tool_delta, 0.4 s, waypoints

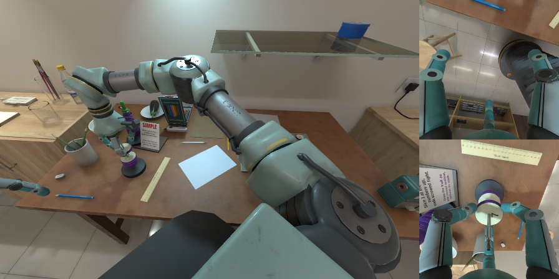R -320 415 400, 0 100 1, -58 1 -81, 49, tips 0 -33 147, 29 16 146, -27 16 146. L -449 338 126, 0 100 0, 75 0 66, 142, tips 0 82 147, 71 -41 147, -71 -41 147. Base. Head -41 43. Camera 548, 0 69 73, 100 0 0

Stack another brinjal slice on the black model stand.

R500501525500500500504t500498500i502501500m498501500 L500500500 B500500500
